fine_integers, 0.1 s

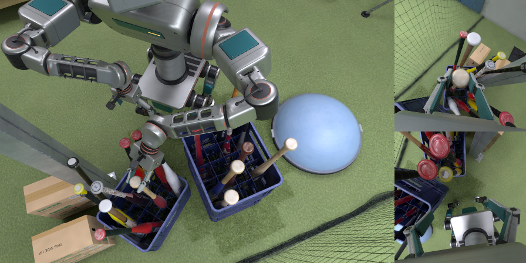R 418 34 802, 0 0 -100, 0 -100 0, 144. L 716 203 860, 60 -20 -77, -30 -95 1, 44. Camera 804 529 1837, -34 -18 -92, -38 92 -4
41779,3431,80207,31416,10,8,14387,71604,20300,85978,28257,-4370,10117,4443

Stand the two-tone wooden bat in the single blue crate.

41750,3428,80214,31417,10,0,14393,74545,21663,83065,28255,-4434,10168,3474
